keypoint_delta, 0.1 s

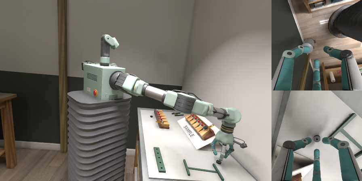R 520 486 732, 0 100 0, -100 0 -4, 36, tips 0 -26 147, 22 13 146, -23 13 146. L -218 349 1541, 0 100 0, 33 0 -95, 44, tips 0 30 147, 26 -15 147, -26 -15 147. Base. Camera 547, 2 21 98, 100 -9 0

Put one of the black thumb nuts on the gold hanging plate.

R499532501496499499505499499t500502500i499500500m501499500 L500500500499500504501500495t500499500i500500500m500500500 B500500500
